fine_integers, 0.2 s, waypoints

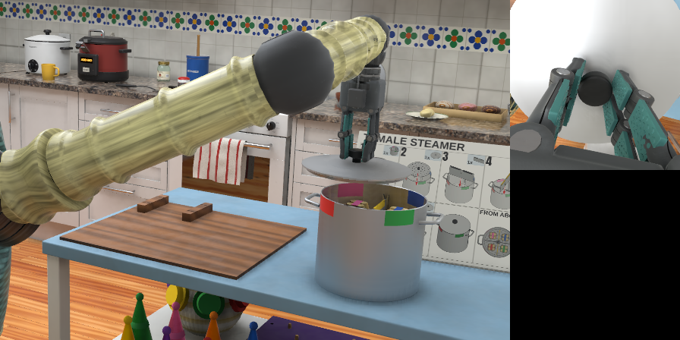R 727 -494 282, 0 1 -100, 24 -97 -1, 33. Camera -543 -1225 566, 77 60 -23, 63 -78 5
72657,-49376,28215,-31112,-3711,-31,3337

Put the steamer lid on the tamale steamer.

73611,-52354,27537,-31197,-3705,-85,2361
